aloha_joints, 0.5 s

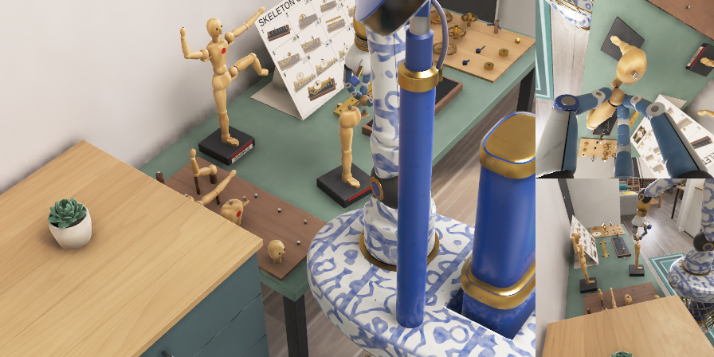R joints 25 6 -24 120 11 47 -44, 355 -275 995, 15 -5 -99, 97 -19 16, 12, tips 0 -30 146, 3 3 147, -8 2 146. Torso joints 511. Base. Camera -543 1024 2121, 52 -55 -65, -77 -63 -8
[0.439, 0.102, -0.417, 2.089, 0.186, 0.817, -0.773, 0.08, 0.000, -0.030, 0.146, 0.003, 0.003, 0.147, -0.008, 0.002, 0.146, 0.511, 0.000, 0.000, 0.000]

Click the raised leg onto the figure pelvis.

[0.390, 0.101, -0.410, 2.084, 0.074, 0.813, -0.707, 0.10, 0.000, -0.013, 0.140, -0.016, -0.010, 0.132, 0.012, -0.007, 0.133, 0.511, 0.000, 0.000, 0.000]
